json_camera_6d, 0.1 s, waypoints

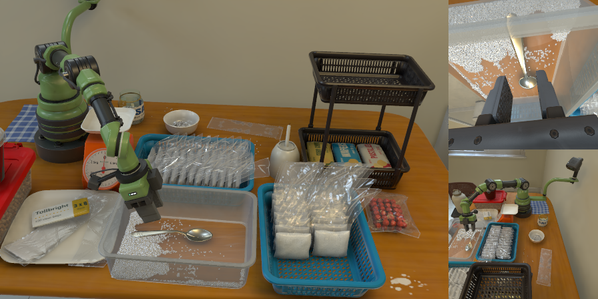R -159 132 1032, 30 80 52, 0 -55 84, 34. Camera 762, 3 -84 -55
{"arm": {"position": [-0.159, 0.132, 1.032], "rotation": [-0.955, 0.249, 0.162, -0.001, -0.549, 0.836], "gripper": 0.034}}

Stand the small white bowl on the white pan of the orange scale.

{"arm": {"position": [-0.144, 0.038, 1.058], "rotation": [-0.961, 0.217, 0.169, -0.006, -0.631, 0.776], "gripper": 0.034}}
